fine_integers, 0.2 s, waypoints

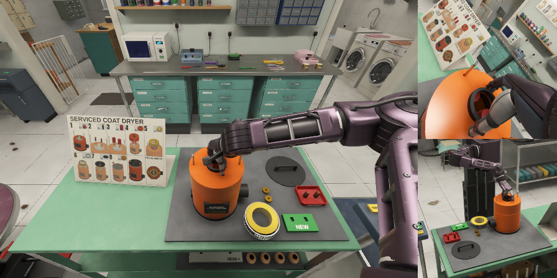R 486 -61 238, 0 -2 -100, 96 29 -1, 77, tips 13 -6 104, 20 85 105, 5 84 106, -8 34 49, -18 35 43. Base. Camera 134 -9 654, 75 -6 -66, -8 -100 0
48618,-6117,23841,18647,25167,-250,7741,1275,-555,10438,2005,8465,10508,504,8428,10561,-848,3430,4877,-1846,3496,4337,0,0,0

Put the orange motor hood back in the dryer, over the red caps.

48602,-6120,24399,18661,25181,-287,7961,1284,-596,10436,1996,8477,10506,503,8780,10459,-856,3459,5200,-1744,3303,4812,-2,-1,-3
